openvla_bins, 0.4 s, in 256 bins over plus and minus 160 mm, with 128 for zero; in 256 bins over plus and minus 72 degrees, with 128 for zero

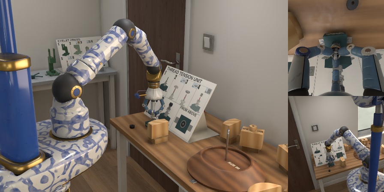R 48 96 1738, 0 95 32, 11 -32 94, 16, tips 0 -16 132, 14 7 132, -14 8 132. Base. Camera 719, 0 -95 -32

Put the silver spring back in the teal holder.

128 127 128 128 127 128 27 128 126 128 130 129 129 126 129 129 128 128 128
